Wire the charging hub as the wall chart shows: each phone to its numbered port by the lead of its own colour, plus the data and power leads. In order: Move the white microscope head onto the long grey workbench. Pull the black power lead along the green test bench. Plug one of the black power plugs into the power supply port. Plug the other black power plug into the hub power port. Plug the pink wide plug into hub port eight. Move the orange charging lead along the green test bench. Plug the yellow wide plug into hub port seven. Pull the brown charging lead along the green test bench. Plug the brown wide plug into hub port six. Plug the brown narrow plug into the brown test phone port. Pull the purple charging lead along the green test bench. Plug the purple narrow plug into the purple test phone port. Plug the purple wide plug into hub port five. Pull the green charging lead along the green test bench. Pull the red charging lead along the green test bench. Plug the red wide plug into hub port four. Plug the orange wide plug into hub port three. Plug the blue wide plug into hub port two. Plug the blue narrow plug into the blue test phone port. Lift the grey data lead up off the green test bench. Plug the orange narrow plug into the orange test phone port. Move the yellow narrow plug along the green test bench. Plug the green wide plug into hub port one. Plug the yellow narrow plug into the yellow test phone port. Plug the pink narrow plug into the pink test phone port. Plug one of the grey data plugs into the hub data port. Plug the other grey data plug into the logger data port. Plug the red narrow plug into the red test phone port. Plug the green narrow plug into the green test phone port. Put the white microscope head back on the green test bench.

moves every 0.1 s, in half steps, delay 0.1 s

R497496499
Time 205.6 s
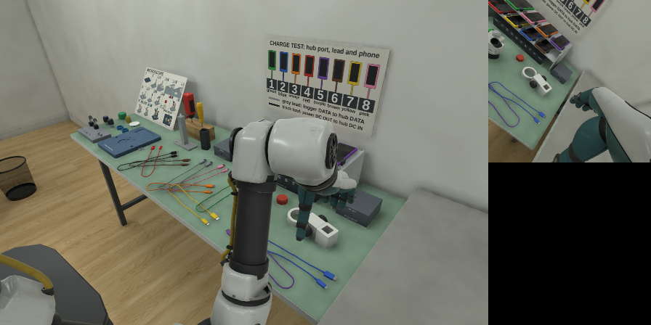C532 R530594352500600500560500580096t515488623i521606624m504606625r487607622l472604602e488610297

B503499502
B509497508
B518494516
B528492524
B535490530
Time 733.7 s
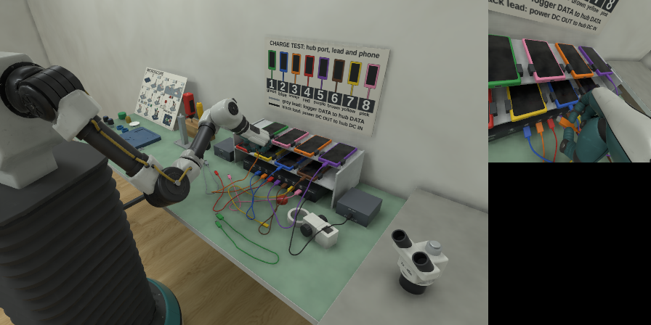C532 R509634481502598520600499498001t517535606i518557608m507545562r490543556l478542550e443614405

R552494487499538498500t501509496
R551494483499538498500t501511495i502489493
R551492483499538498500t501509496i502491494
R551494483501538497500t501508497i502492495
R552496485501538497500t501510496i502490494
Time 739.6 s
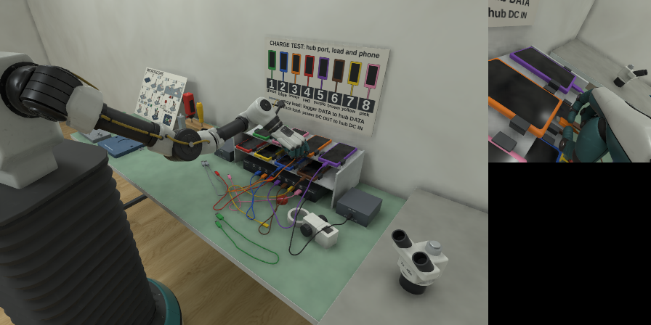C532 R543637475521598505578486439000t519535606i520556608m507545562r490543555l478542550e449600438

hold
hold
hold
R493496497
R484496487
R475496473
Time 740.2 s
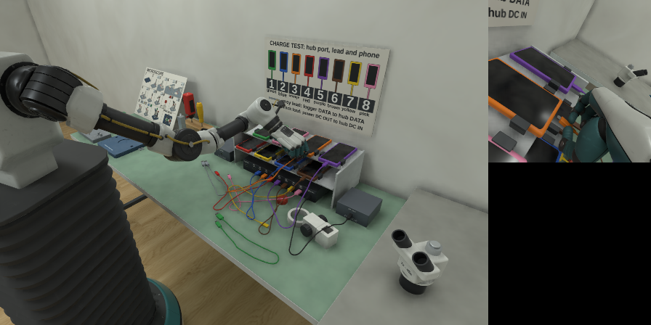C532 R542638475521598505578486439000t519535606i519556608m507545562r490543555l478542550e448600438

R471496467
R469496468t500507497
R467496469t500506498
R465498473t500507497
R457504493
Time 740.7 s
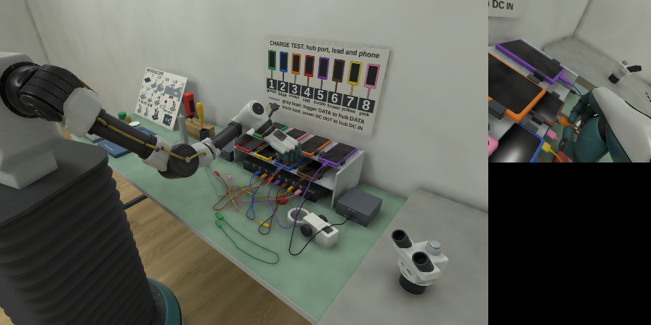C532 R535638468521598505578486439000t519535606i519556608m507545562r490543555l478542550e447608425

R448512515500502500500t500506498
R438520534500504500500
R433526544502504499500
R433526547502504499500
R433526547502504499500
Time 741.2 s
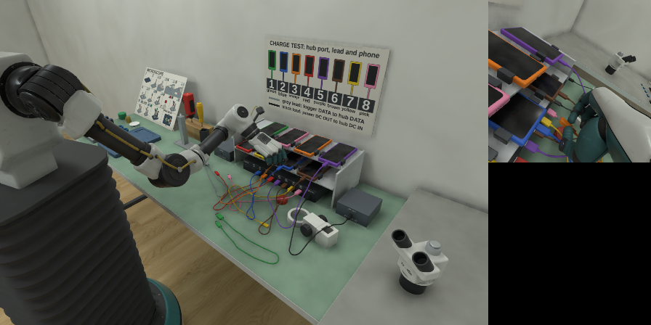C532 R521642472522597506577486438000t519535606i519556608m507545562r490543555l478542550e438614426

R433526547502504499500
R433526547500504500500
R433524547500504500500
R433524547502504499500
R433526547502504499500
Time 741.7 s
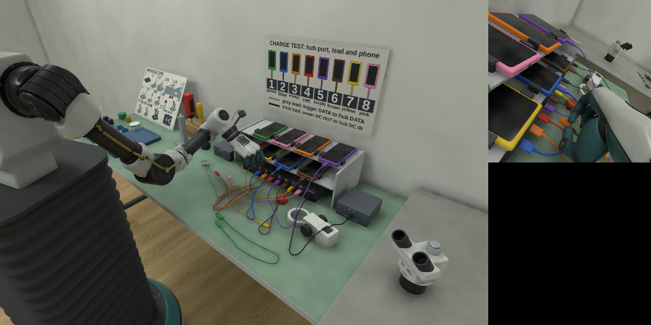C532 R504650485523597505574486435000t519535606i519556608m507545562r490543555l478542550e425618436

R436526545502504499500
R448530537
R463538524
R481544511
R492546503t499506498
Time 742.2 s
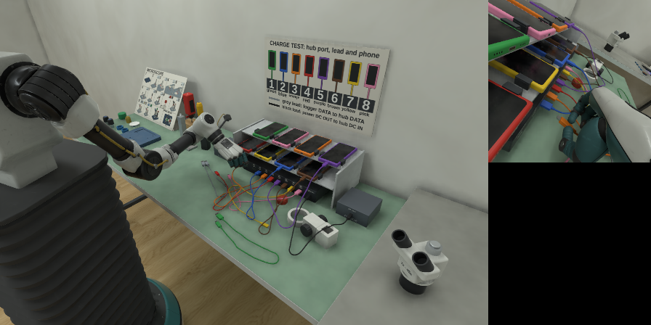C532 R489659496524597505572486433000t519535606i519556608m507545562r490543555l478542550e414619444

R499546498502500499500
R499544498
R497532499
R497518499
hold
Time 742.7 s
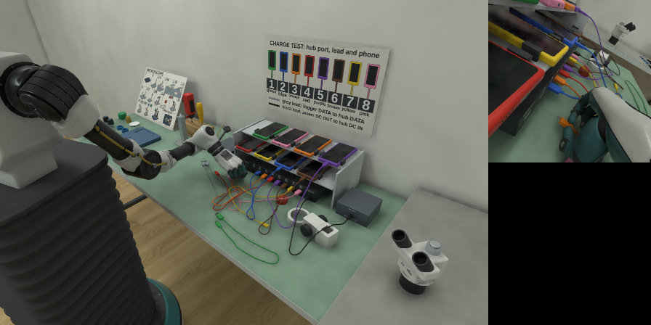C532 R489672497524597506572486432000t519535606i519556608m507545562r490543555l478542550e413618445

R499500498t499504498i501494496
Rt500501500i501498499
Rt500499500i500501500
Rt500497500i499503500
Rt500495500i499505499
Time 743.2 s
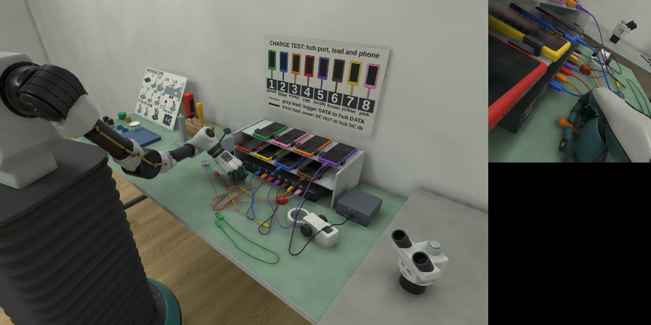C532 R489673497524597506572486432001t519535606i519557608m507545562r490543555l478542550e413618445

Rt500493502i499508500m500499505r500498504l500498504
Rt499497500i499505500m500499506r500499503l501497504
Rm500500506r500498506l500499504
Rm500500506r500499504l501500502
Rm500500505
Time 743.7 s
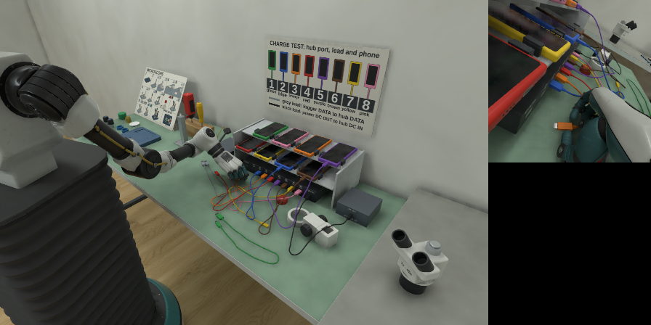C532 R489673497524597506572486432010t518529606i518564608m507544568r490541560l478540554e413618445

R497494499m500499504r500500502l500500502
R496482498m500500502r500500502
R495470496r500500502l500500502
R487466487504500507500r500500502
R478466478509500511500r500500502l500500502
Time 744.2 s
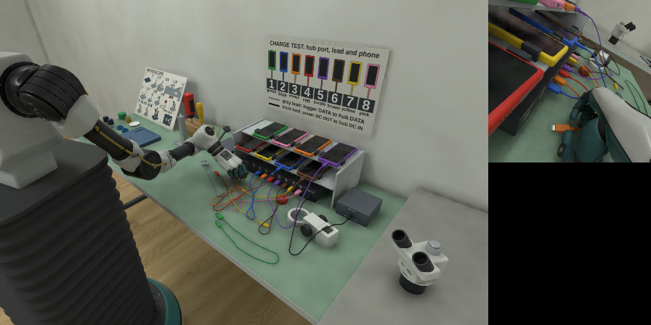C532 R488670496524597506573486433010t518529606i517565608m507544574r490540564l478540557e413619444

R475474473513500513500
R475482473511500512500l501500501
R484488484506500508500l501499501
R492494496
hold
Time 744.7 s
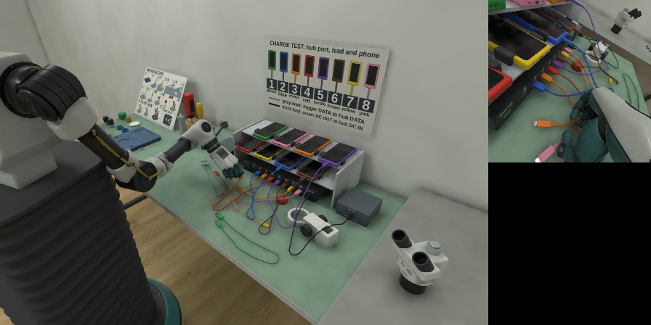C532 R483665491514598515573500432010t518529606i517565608m507544574r490540566l479540559e411624435

hold
hold
R499496498
hold
R501496497
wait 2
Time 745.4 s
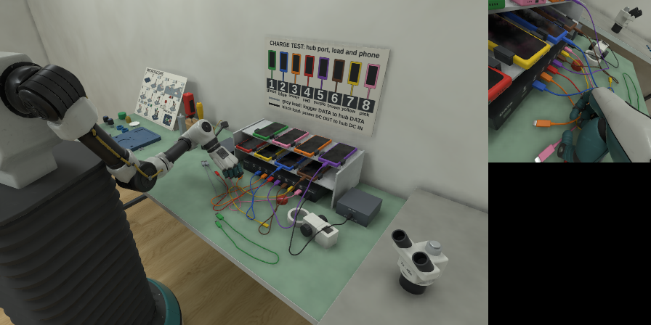C532 R483665491514598515573500432010t518529606i517565608m507544574r490540566l479539560e411624435

hold
R504502507502486499500
R513506513502474499500
R517508515500468500500
R517508518500466500500
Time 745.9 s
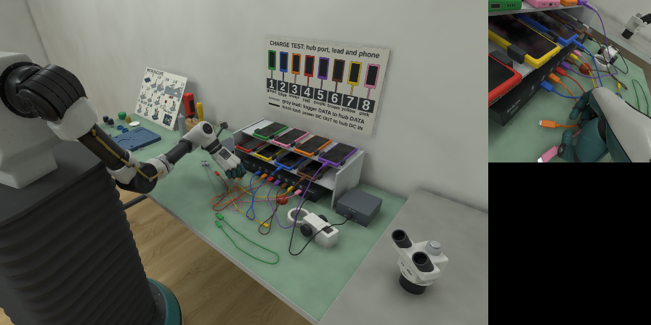C532 R485666493512598517581500442010t518529606i517565608m507544574r490540566l479539560e412624434

R514510517502466499500
R513512516502470499500
R509520511500478500500
R506528506500486500500
R502524503
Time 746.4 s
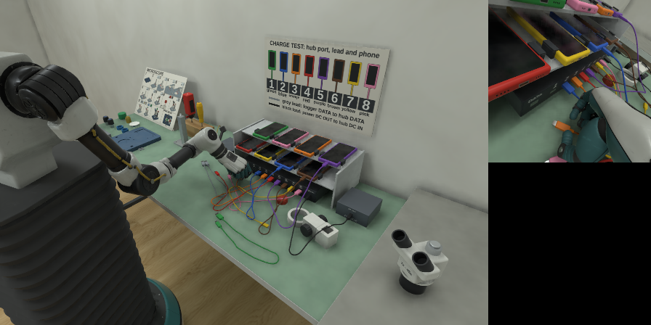C532 R489671497507598519594500465010t518529606i517565608m507544574r490540566l479539560e414624431

R498516501502498499500
hold
Rt500500501
Rt500504501i501495500
hold
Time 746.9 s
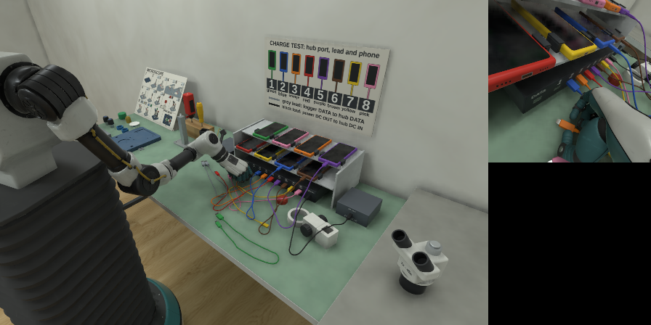C532 R489674497507598520594500467009t518530606i518564608m507544574r490540566l479539560e415624431

Rt500504500i501495500
Ri500495500
Rt499502500i500495500
Rt499500499i501497498
Rt500507495i502492494m500500498r500500498l500500498
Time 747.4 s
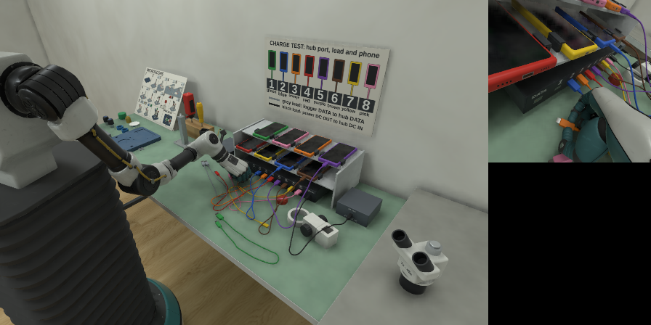C532 R490674498507598520594500467002t519534607i518558609m507544574r490540566l479539560e415624431

Rt501514491i503486490m500500497r500500497l501500497
R496494498t501516491i503485490m500500497r500500497
R496484498t501518491i503483490m500500497r500500497l501501497
R496466498t501516492i503484491m500500497r500500497
R498446497t500511494i502488493m500500497r500500497l500500498
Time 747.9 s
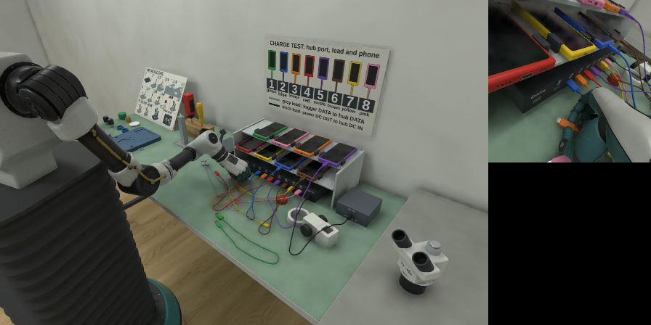C532 R489673497507598520594500466001t519535606i519557608m507544570r490540562l479540556e414624431

R497438495t499508496i501491495m500500497r500500497l500500498
R497440495i500492495m500500497l500500498
R498456497t500508496m500500497r500501497l500501498
R499478498m500500497l500501498
hold
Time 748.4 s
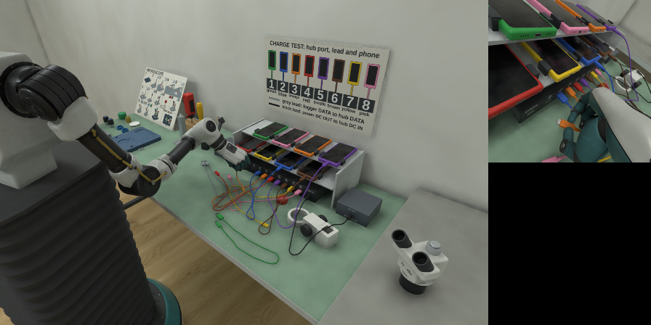C532 R489660496507598520594500466001t518534606i518557608m507544565r490541558l479540552e415624430

R497496499m500501498r499501499l500501499
hold
hold
Rr500502499
R499482498
R503458498
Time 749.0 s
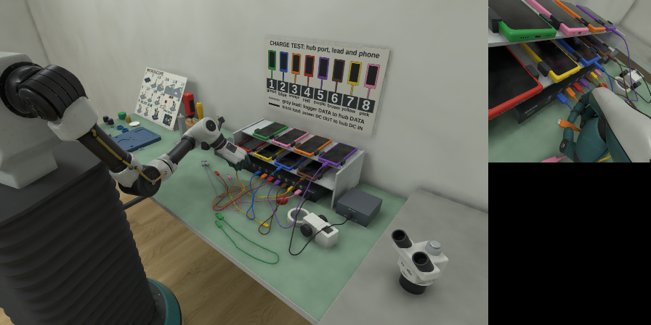C532 R489660496507598520594500466001t518534606i518557608m507545563r490543556l478542551e415624430

R512432492500504500500
R521416488500506500500
R534412480500510500500t502509496i502491494
R549416472500514500500t502508496i502492495
R562436466498516501500
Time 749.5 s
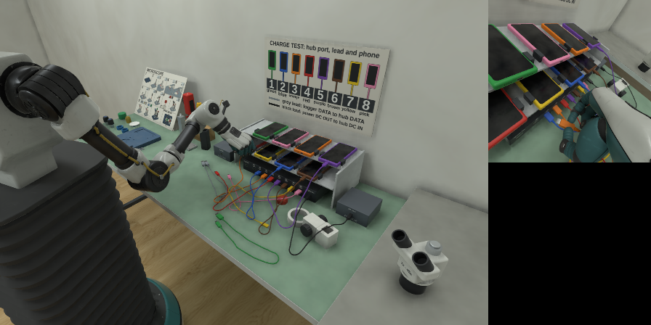C532 R495641493508598520592500461001t518534606i518557608m507545563r490543556l478542551e422621431

R574456460500518500500
R582474457499522498500
R583486455499522498500
R584492456499522498500
R585492455499522498500t500510495i501490494
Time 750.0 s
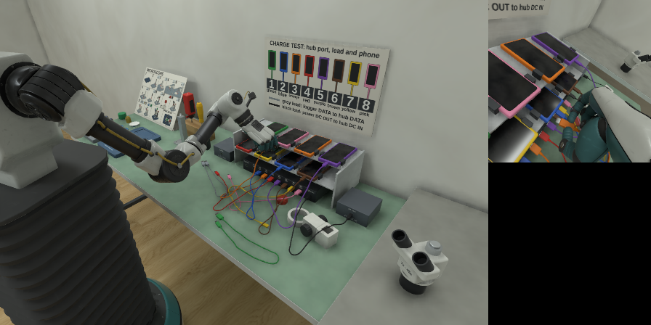C532 R517633482512598517583500445001t519534606i519557608m507545563r490543556l478542551e439613429

R585490458499522498500t501512494i502488493
R584492461499522498500t501514493i503487492
R571506477501518497500t501515491i503485490
R549524498t502517490i504484489
R523528509500502500500t502518489i504483488
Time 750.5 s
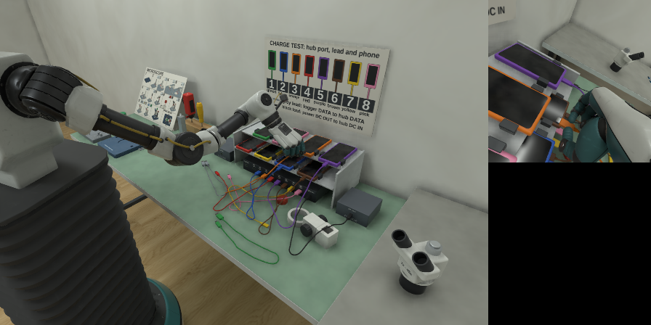C532 R540634473515598514571499430001t519534606i519557608m507545563r490543556l478542551e450601433

hold
R497500502t501516491i503485490
R496496501501500497500t500512494i502489493l500501499
Rt500508496i502492495r500500499
Ri502492495
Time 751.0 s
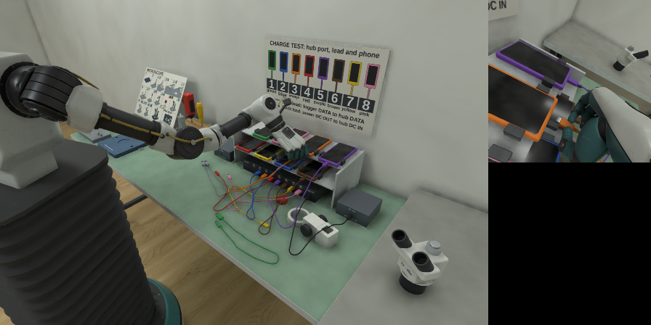C532 R542638475515598514571499430001t519534606i518557608m507545563r490543556l478542550e450598437

hold
Rl500499501
R494494499
hold
hold
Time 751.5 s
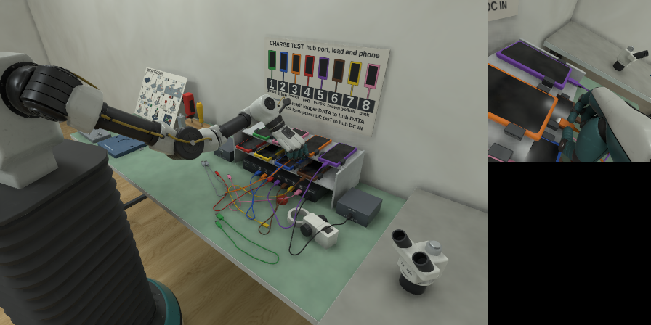C532 R541638475516598514571499430001t519534606i519557608m507545563r490543555l478542551e450598437

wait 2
R498496501500498500500
R499496503498494501500
R501496502498492501500
R501496502498494501500
R500496500500496500500
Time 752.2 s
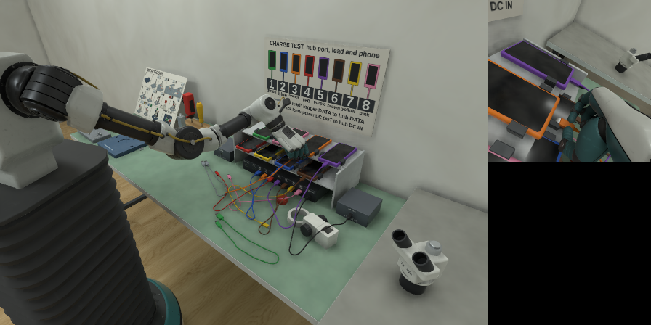C532 R542638475514598514574499432001t519535606i519557608m507545563r490543555l478542551e450598438

hold
hold
hold
hold
R500494500
R501494502
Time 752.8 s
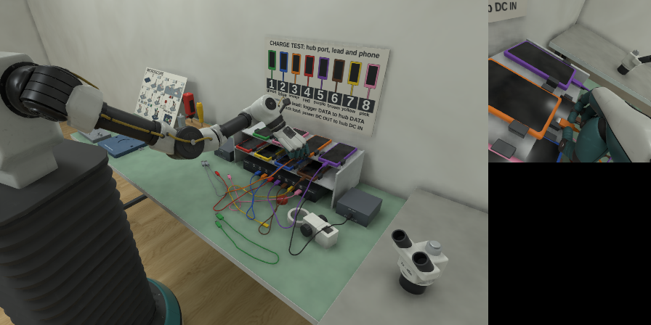C532 R542638476514598514575499434001t519534606i519557608m507545563r490543555l478542551e451598437

R501494502
R499496503
R499496503
R502494503
R502494503
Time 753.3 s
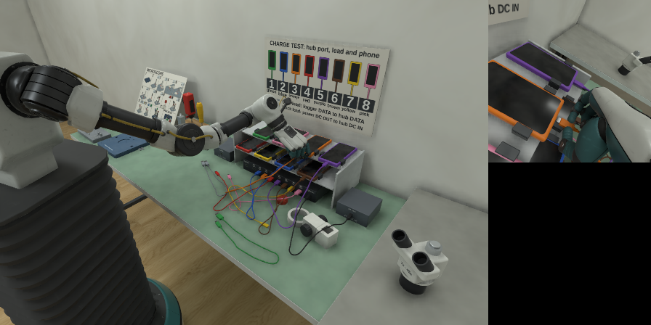C532 R543638477514598514575499434001t519534606i519557608m507545563r490543555l478542551e451596439

R499496503502500499500
R499496503t501510495i502490493r500500501
Rt501511494i502488492
R498494501t502513493i502486491
Rt502515492i501485490
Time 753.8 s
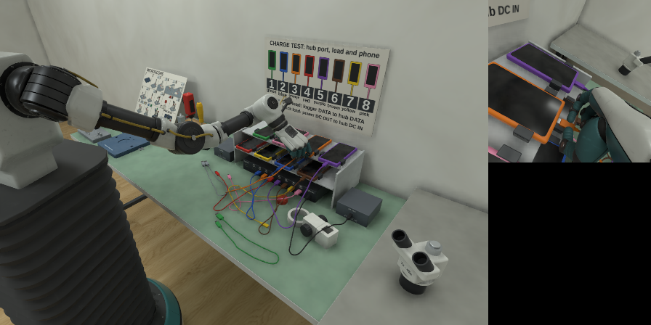C532 R544638477514598515575499434001t518534606i520557608m507545563r490543556l478542551e451595440

Rt502517491i502484489
Rt503518490i503483488
hold
R497496499500502500500
R501496502500506500500
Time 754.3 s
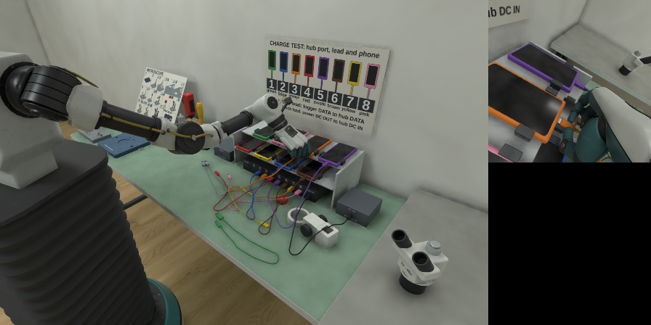C532 R544637477514598515575499434001t518534606i519557608m507545563r490543556l478542551e451595440

R502494503500512500500
R503492508500514500500
R503492508500512500500
hold
R502494506502502499500
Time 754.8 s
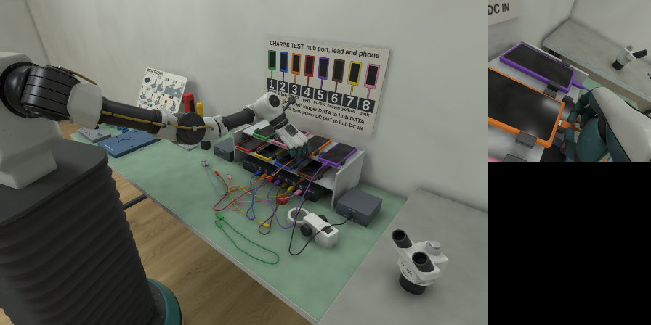C532 R545637478515598513568500427001t516535606i519557608m507545563r490543556l478542551e452590446

hold
R499494503
hold
hold
R499494503491500489500
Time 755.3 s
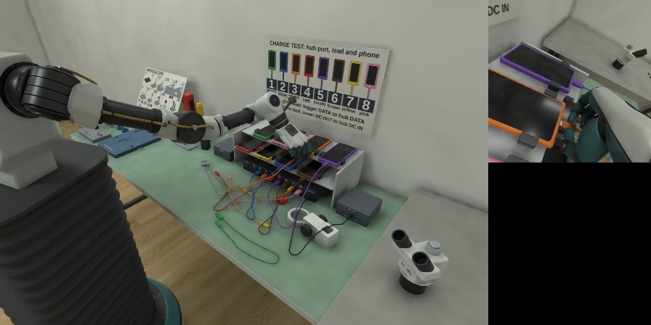C532 R545637478515598513568500426001t516535606i519557608m507545563r490543556l478542551e452589446

R499494506482500481500
R499494506487500484500t506518490
R502494506497500495500
R502496503510500508500
R504494502519500518500
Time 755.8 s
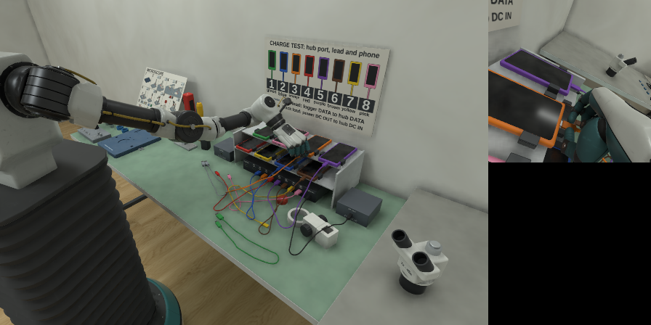C532 R545637478522597506567489427001t516535606i519557609m507545563r490543556l478542551e450590448

R504494502522500522500
R502494503522500522500
R503494505514500514500
R503494505505500504500
R502494506492500491500
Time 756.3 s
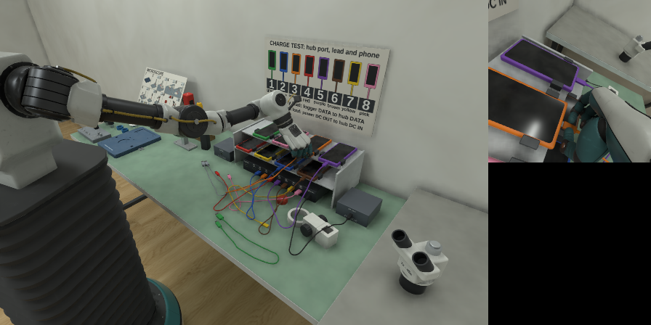C532 R545637479507598521567511427001t517534607i519557608m507545563r490543556l478542551e454585447

R499494506483500482500
R498494504488500486500
R498496504t506519489
R499496503
hold
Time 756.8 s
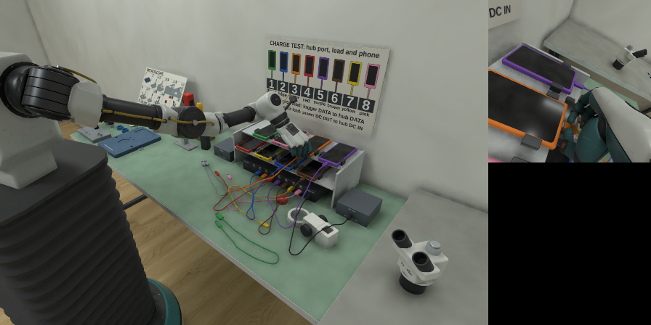C532 R546637479515598513567500426001t517534607i519557608m507545563r490543556l478542551e452587448

hold
R498496501t505514492i502487491
R497496499t502505498i501495498
R497494499500500500500t499499500i499501500
Rt499496500i499503500
Rt499495500i499505500
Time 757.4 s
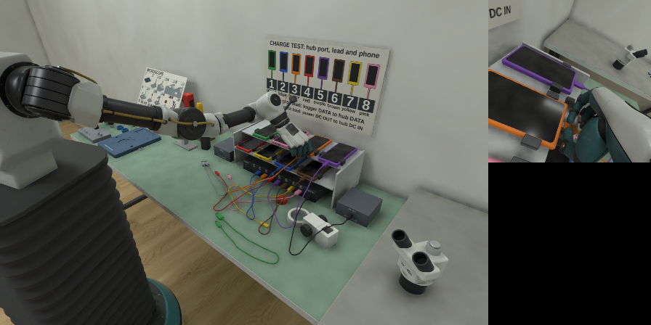C532 R546637479515598514567500426002t518534607i519556608m507545563r490543556l478542551e452587448

Rt500498500i499506500m500499503r500499502l500500501
Rm500499507r500500504l500500503
Rm500498507r500499504l501498505
Rm500500506r500497504l501499503
R496496498m499500505r500498504l501498503
